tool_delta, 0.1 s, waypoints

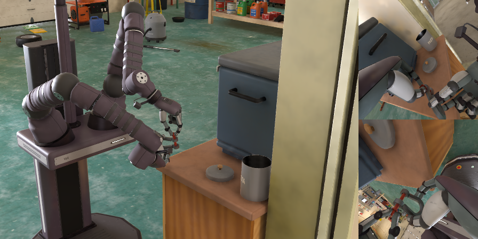R -57 816 1729, 18 -20 96, 17 97 17, 49, tips 15 10 140, 23 73 140, 6 74 140, -9 36 58, -23 36 52. L -20 760 1718, 18 98 12, -94 13 32, 0, tips 16 -32 140, 16 -50 140, 7 -38 65, -10 -37 58, -23 -35 52. Camera 912, 0 38 93, 100 0 0

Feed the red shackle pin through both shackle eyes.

R501499500500500500486t503538490i499479494m499479493l500500500 L500500503501500483500t501492498i501508497m500500500r500501500l500500500
